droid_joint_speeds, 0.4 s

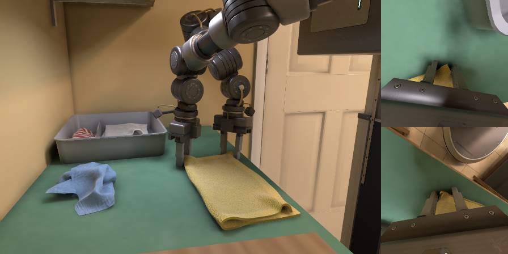R joints 78 15 -123 116 -56 -30 141, 360 -116 13, 6 8 -99, -71 71 2, 36. L joints 75 -19 -116 50 -62 0 -52, 512 -93 13, 5 -4 -100, -57 -82 0, 34. Torso joints 782. Base. Camera 617 674 301, -16 -96 -24, -99 16 0

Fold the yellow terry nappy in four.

[-0.01, 0.02, 0.00, 0.00, 0.02, -0.02, -0.05, 0.74, 0.00, 0.00, 0.00, -0.01, 0.00, 0.00, 0.00, 0.75, 0.000, 0.000, 0.000, 0.000]
